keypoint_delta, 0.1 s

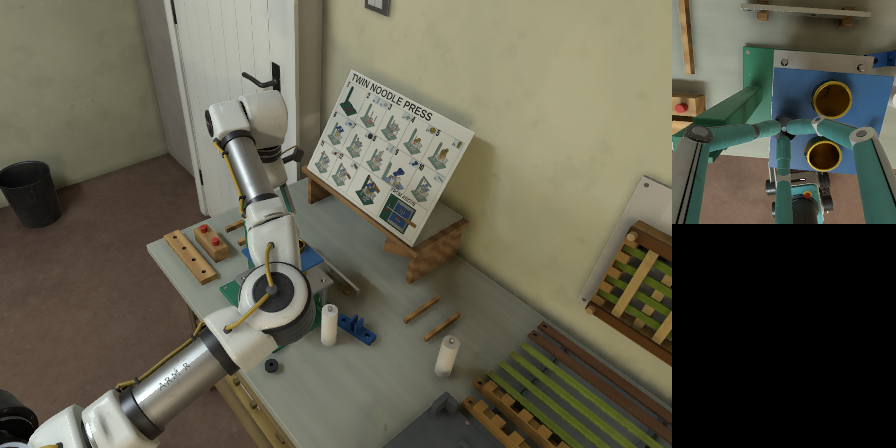R -119 715 820, -2 100 3, 23 4 -97, 8, tips 0 -10 199, 9 5 199, -9 5 199. Base. Camera 929, 3 64 77, 100 -4 0

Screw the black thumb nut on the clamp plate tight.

R500508500505500504496500494t500500500i500500501m499500500 B500500500
